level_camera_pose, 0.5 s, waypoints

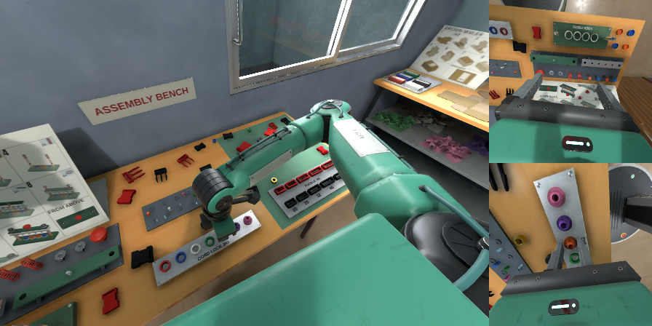R -63 536 221, 0 100 -1, 43 -1 -90, 28. L -502 284 55, 1 100 -1, -91 0 -42, 110. Base. Camera 570, 0 74 68, 100 0 0
R484634305500600499543499410028 L374571264501600499409500458110 B500500500

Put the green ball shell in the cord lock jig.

R487627323501600500526499403028
